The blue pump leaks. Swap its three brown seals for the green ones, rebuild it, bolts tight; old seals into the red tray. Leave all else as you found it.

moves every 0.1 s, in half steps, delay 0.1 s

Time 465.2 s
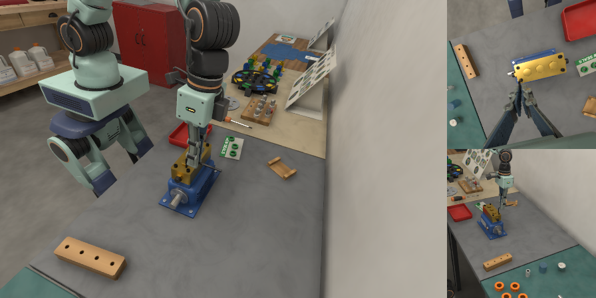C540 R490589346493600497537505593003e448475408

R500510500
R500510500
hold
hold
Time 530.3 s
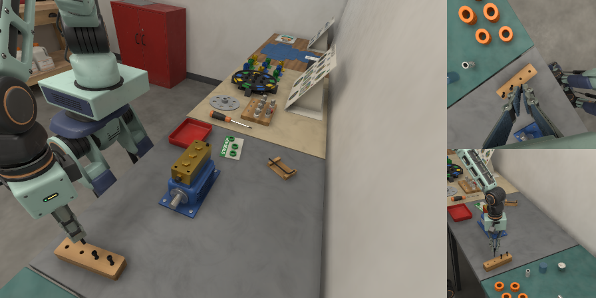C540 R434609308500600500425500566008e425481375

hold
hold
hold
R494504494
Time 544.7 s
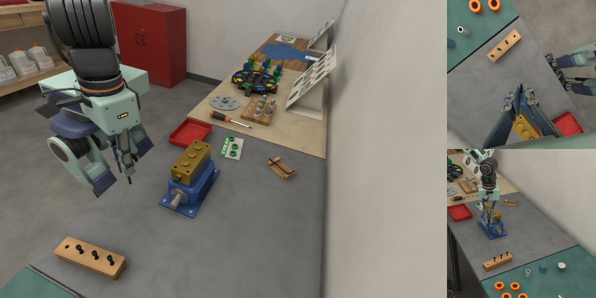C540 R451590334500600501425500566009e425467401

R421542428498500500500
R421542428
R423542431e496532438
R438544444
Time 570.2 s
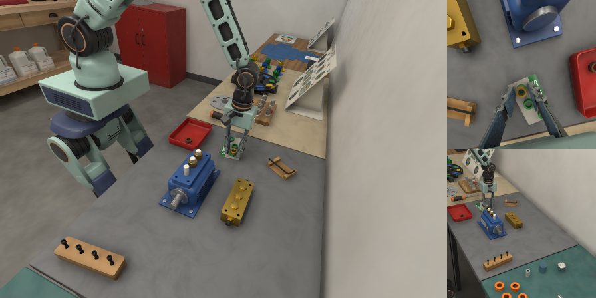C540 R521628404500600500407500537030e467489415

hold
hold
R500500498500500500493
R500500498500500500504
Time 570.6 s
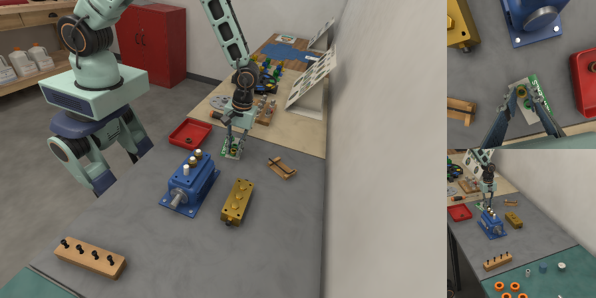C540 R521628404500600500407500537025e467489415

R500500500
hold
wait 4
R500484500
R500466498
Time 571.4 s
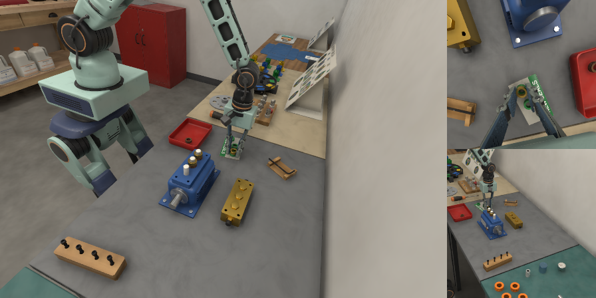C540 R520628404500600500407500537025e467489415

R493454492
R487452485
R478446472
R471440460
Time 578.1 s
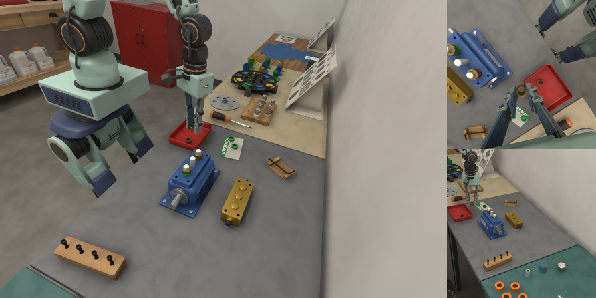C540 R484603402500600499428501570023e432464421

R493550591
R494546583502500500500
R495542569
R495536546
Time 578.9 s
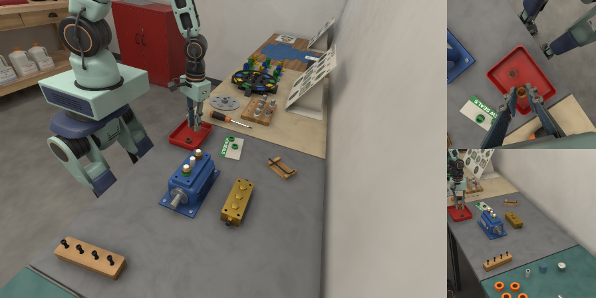C540 R482620429500600500428500570023e445470430

hold
R500516500
R500532500
R500540500
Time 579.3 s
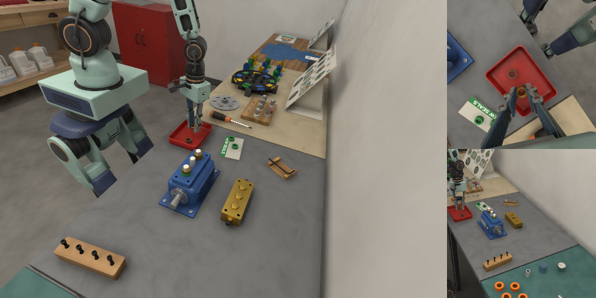C540 R482623429500600500428500570023e447471430

R500534500500500500512
R500520500
hold
hold
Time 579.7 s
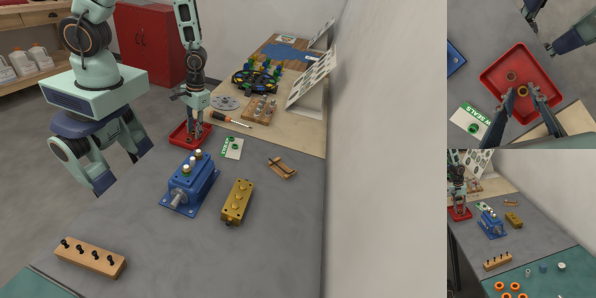C540 R482629429500600500428500570036e454475430

hold
hold
R498490500
R498484500500500500483
R500488500
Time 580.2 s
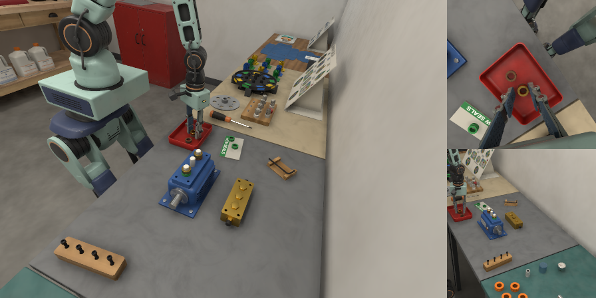C540 R482628429500600500428500570036e453475430

hold
hold
R500500500
hold
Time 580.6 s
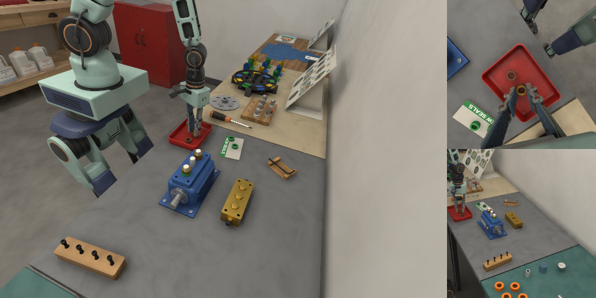C540 R482626429500600500428500570023e451474430

R500500500500500500494
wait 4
R500478500
R502458500
R510458497500496500500
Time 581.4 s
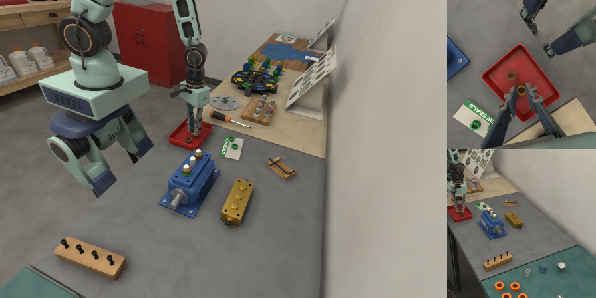C540 R482624429500600500428500570023e450472430

R526472494500492500500
R547486491500488500500
R565494485500484500500
R583500480500480500500
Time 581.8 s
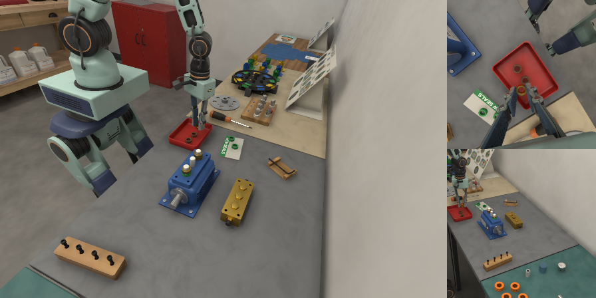C540 R488618427500600500425500566023e446470429

R593502479500476500500
R597504479500474498500e549536488
R593506479500476498500
R585506482500478498500
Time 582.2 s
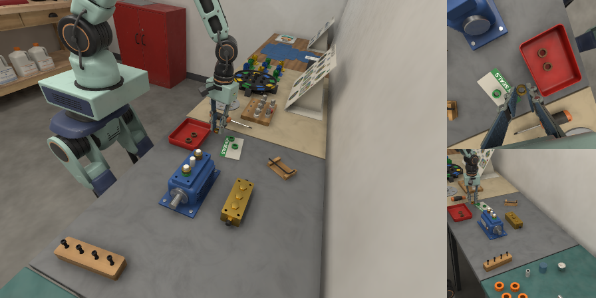C540 R507618423499600500414499551023e456477425

R571508483500482498500
R549510488500486498500
R530510494500492498500
R516506497500496498500
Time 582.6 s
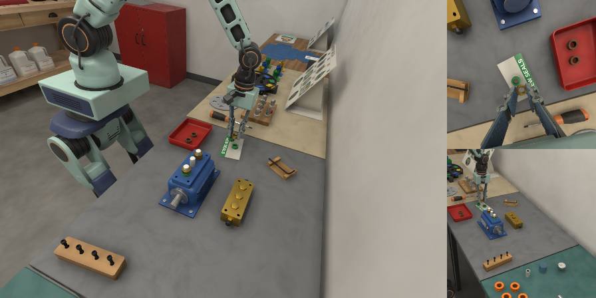C540 R523620419499600500408499539023e464484422

hold
hold
hold
R495508490
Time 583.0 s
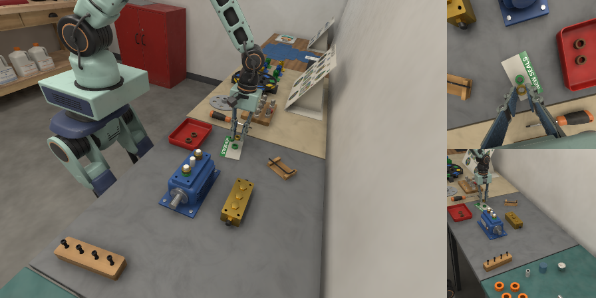C540 R525621419500600500407500537023e465486422

R492516478
R492518478
R493516484
R495514492
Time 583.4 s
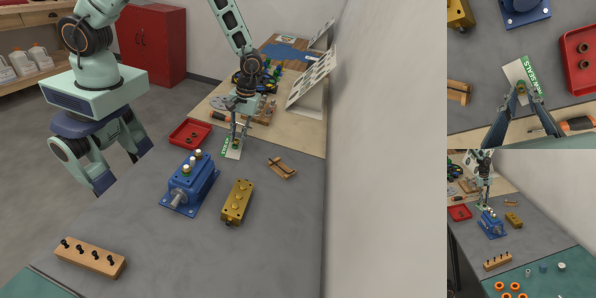C540 R524623416500600500407500537023e466487420

R498512496500500500513
hold
hold
hold
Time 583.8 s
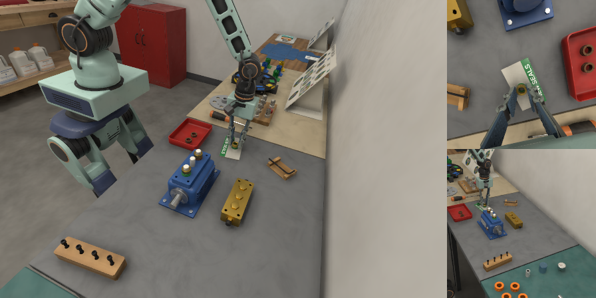C540 R523626414500600500407500537030e467488419

hold
hold
R500506500
R502510500
R502512500
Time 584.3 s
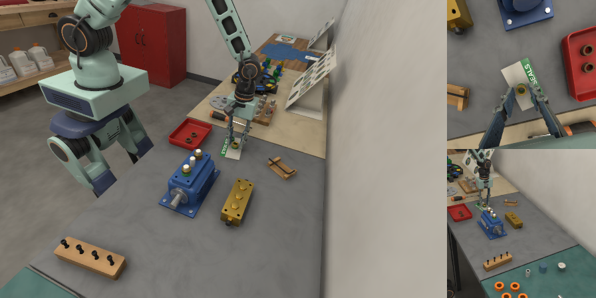C540 R523626414500600500407500537037e467488419

R500512500
R500508500
hold
hold
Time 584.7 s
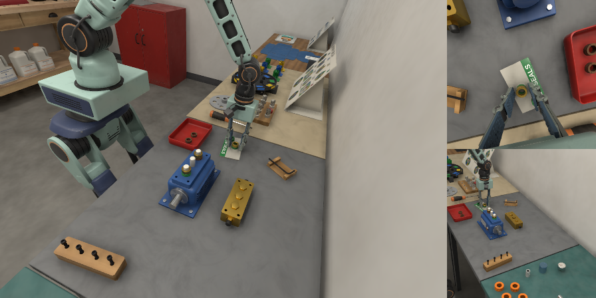C540 R523628414500600500407500537037e468489419

R500500500500500500482
hold
hold
hold
hold
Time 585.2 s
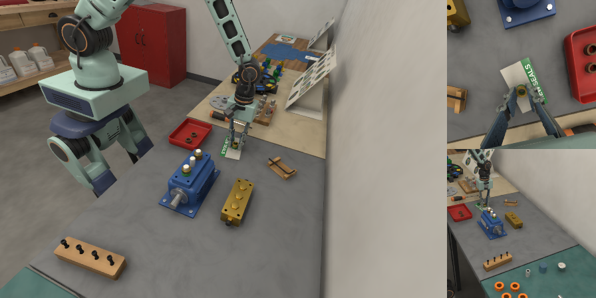C540 R523628414500600500407500537025e468489419

R500500500500500500493
R500500500500500500504
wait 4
R500484500
R500466498
R493458490
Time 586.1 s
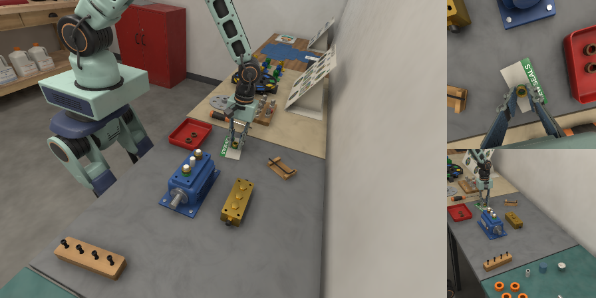C540 R523627414500600500407500537025e468489419

R485458481
R475454466500500500500
R466450450
R457448437
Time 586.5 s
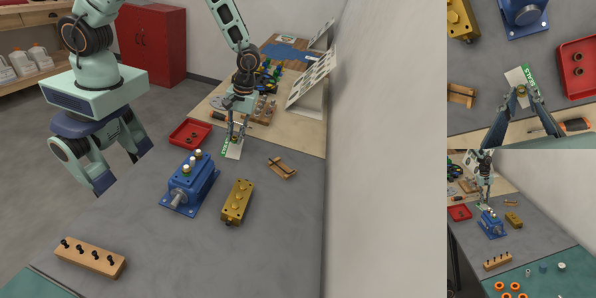C540 R521619411500600500407500537025e461482417

R451444431
R449440428
R451442429
R451446427
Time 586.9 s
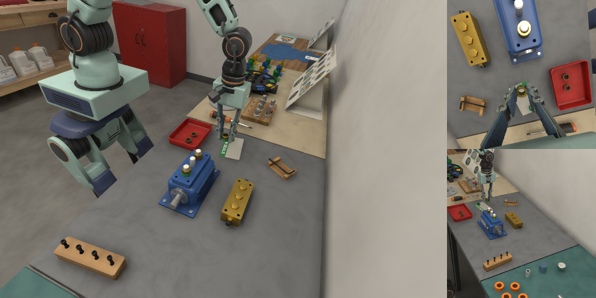C540 R511607397501600500407501537025e448474412

R446452426
R444464420
R444478418
R448492426
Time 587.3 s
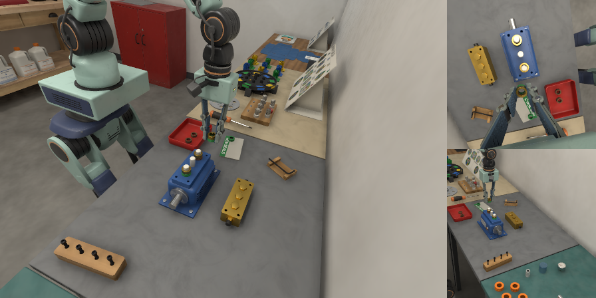C540 R498595379501600500407501537025e437469409

R455502437
R469510454
R480516471
R491512489
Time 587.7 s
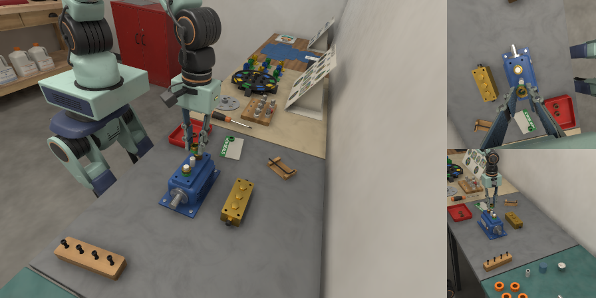C540 R488594365500600500407500537025e433468404

hold
hold
hold
R502502500
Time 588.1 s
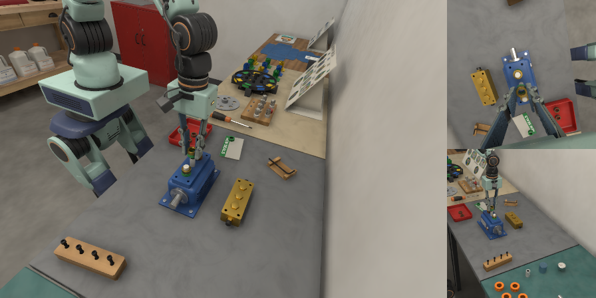C540 R487596363500600500407500537025e433469404

R504506500
R502512502
R500518502
R500524500e516508497
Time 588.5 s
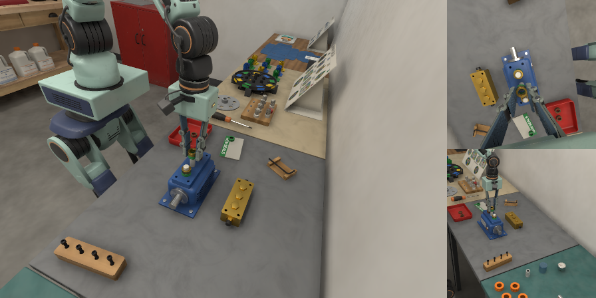C540 R487598363500600500407500537025e434469403

R500528500
R502532500
R500530500
R500520500
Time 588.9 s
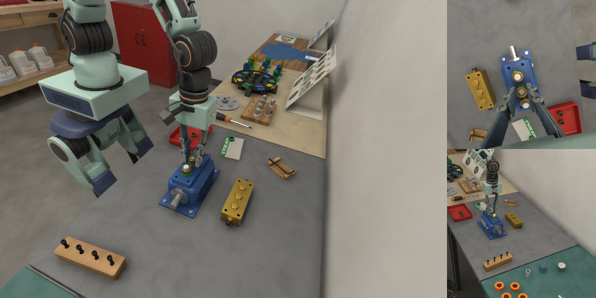C540 R487604363500600500407500537025e438471401

hold
hold
hold
R500500500500500500513
hold
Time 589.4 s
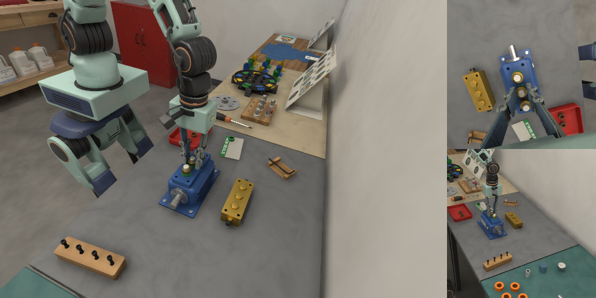C540 R487606363500600500407500537025e439472400

hold
hold
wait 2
R502500506
R507498518
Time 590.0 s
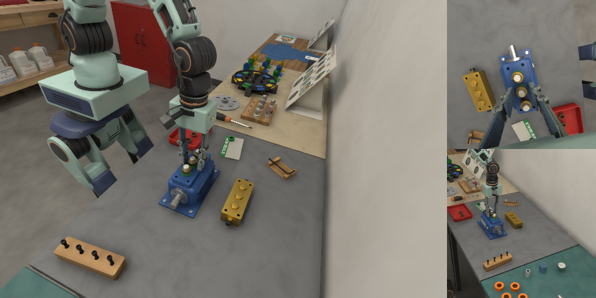C540 R487606363500600500407500537038e439472401

R512498529
R512500533
R510500527500512500500
R507498516500536500500
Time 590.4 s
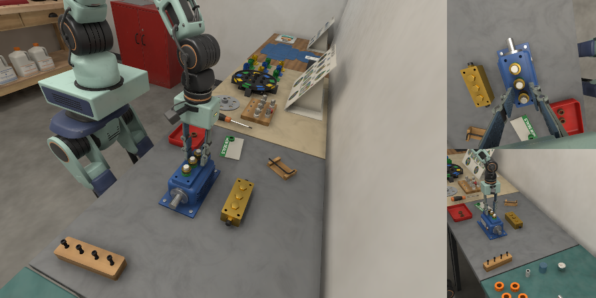C540 R489606368500600500407500537038e439472403

R503500508500550500500
R502500506500548500500
R502500504500536500481
R500500502500518500500
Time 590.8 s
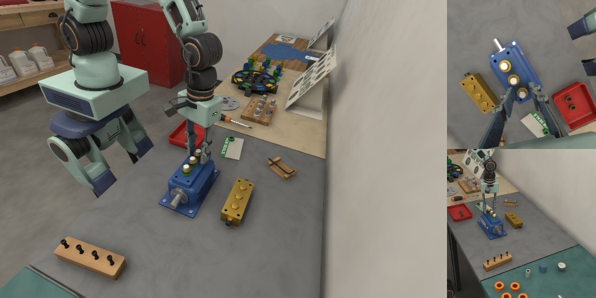C540 R490606371500600500423500564038e441471406

R500500502
hold
hold
hold
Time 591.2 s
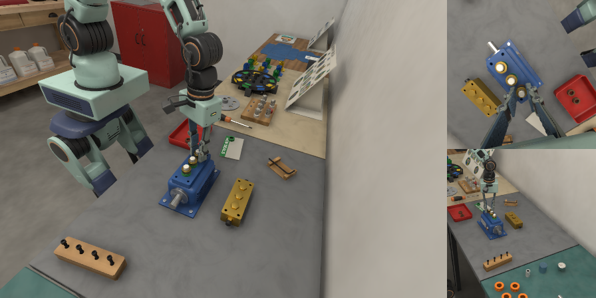C540 R490606372500600500429500570024e441471407

R500500500500500500494
hold
hold
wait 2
R500484500
